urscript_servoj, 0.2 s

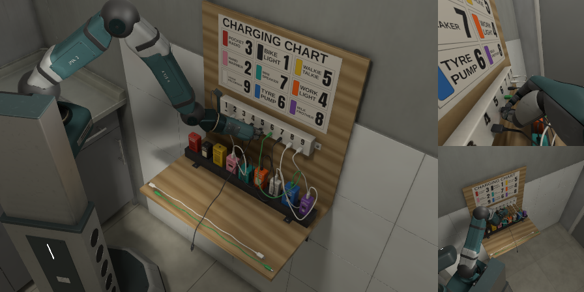R joints 79 45 113 -40 67, 215 -626 1065, 66 -49 -57, -60 -80 0, 0, tips 14 36 123, 16 56 126, 6 45 62. Torso joints 784. Base. Camera -880 -683 1989, 73 12 -67, 17 -99 0
servoj([1.3844, 0.7770, 1.9663, -0.7004, 1.1727])
rq_move(255)
set_thumb([0.014, 0.036, 0.123])
set_index([0.016, 0.056, 0.126])
set_middle([0.006, 0.045, 0.062])
set_torso([0.784])
set_base([0.000, 0.000, 0.0000])

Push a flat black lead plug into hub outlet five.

servoj([1.3828, 0.7764, 1.9655, -0.7019, 1.1730])
set_thumb([0.021, 0.070, 0.105])
set_index([0.024, 0.022, 0.105])
set_base([0.000, 0.000, 0.0005])
